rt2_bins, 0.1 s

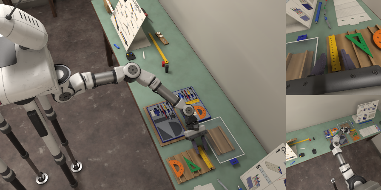R 844 -398 818, 6 -82 -57, -100 -7 0, 42. Base. Camera 322 -977 2186, 20 59 -78, 94 -34 -1

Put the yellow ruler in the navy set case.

0 128 128 126 128 128 128 157 128 128 128
